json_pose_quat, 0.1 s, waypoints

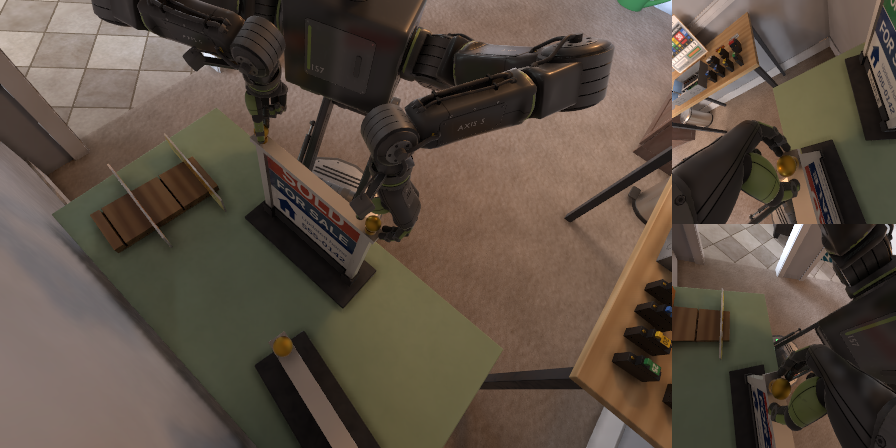R 338 -72 378, 31 14 -94, -84 -42 -35, 41, tips 15 19 124, 24 74 125, 6 75 125, -10 40 66, -21 39 60. L 444 221 378, -1 -35 -94, -5 -94 35, 41, tips 15 -18 124, 24 -74 125, 6 -75 125, -10 -40 66, -22 -39 60. Base. Camera 756 210 961, -43 -8 -90, -38 92 10
{"right": {"position": [0.338, -0.072, 0.378], "rotation": [0.146, -0.838, 0.517, -0.097], "gripper": 0.041, "thumb": [0.015, 0.019, 0.124], "index": [0.024, 0.074, 0.125], "middle": [0.006, 0.075, 0.125], "ring": [-0.010, 0.040, 0.066], "little": [-0.021, 0.039, 0.060]}, "left": {"position": [0.444, 0.221, 0.378], "rotation": [0.176, 0.984, -0.027, -0.001], "gripper": 0.041, "thumb": [0.015, -0.018, 0.124], "index": [0.024, -0.074, 0.125], "middle": [0.006, -0.075, 0.125], "ring": [-0.010, -0.040, 0.066], "little": [-0.022, -0.039, 0.060]}, "base": [0.000, 0.000, 0.000]}

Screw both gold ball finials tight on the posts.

{"right": {"position": [0.337, -0.072, 0.379], "rotation": [0.162, -0.922, 0.345, -0.067], "thumb": [0.015, 0.018, 0.124]}, "left": {"position": [0.442, 0.221, 0.378], "rotation": [0.173, 0.971, 0.164, 0.032], "gripper": 0.042, "middle": [0.006, -0.076, 0.125], "little": [-0.021, -0.039, 0.060]}}
